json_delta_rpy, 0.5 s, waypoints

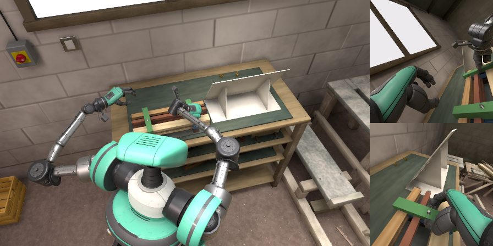R 592 160 102, 30 32 -90, 72 -70 -1, 23, tips 15 27 124, 24 65 126, 7 66 125, -10 43 55, -22 42 50. L 419 417 223, 68 -21 -70, -67 21 -72, 31, tips 15 -24 124, 24 -70 125, 6 -70 125, -10 -40 66, -22 -39 60. Base. Camera -216 -365 1141, 53 38 -76, 54 -84 -4

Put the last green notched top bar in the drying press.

{"right": {"position": {"x": 1.7, "y": 1.1, "z": -4.0}, "grip": 0.09, "thumb": {"thumb_x": 3.0, "thumb_y": 28.0, "thumb_z": -10.0}, "index": {"index_x": -2.6, "index_y": -16.3, "index_z": -5.2}, "middle": {"middle_x": -1.0, "middle_y": -12.0, "middle_z": -5.0}, "ring": {"ring_x": -0.2, "ring_y": -0.6, "ring_z": 0.7}, "little": {"little_x": 0.8, "little_y": -0.4, "little_z": 0.8}}, "left": {"position": {"x": -0.3, "y": 0.0, "z": -0.3}, "rotation": {"roll": 0.2, "pitch": 0.0, "yaw": -0.1}, "thumb": {"thumb_x": 0.2, "thumb_y": -0.3, "thumb_z": 0.1}, "index": {"index_x": 0.0, "index_y": 0.1, "index_z": 0.0}, "middle": {"middle_x": 0.0, "middle_y": -0.1, "middle_z": 0.0}, "ring": {"ring_x": -0.1, "ring_y": -0.2, "ring_z": -0.5}, "little": {"little_x": 0.2, "little_y": 0.1, "little_z": 0.0}}, "base": {"forward": 0.2, "left": 0.1, "turn_left": 0.0}}
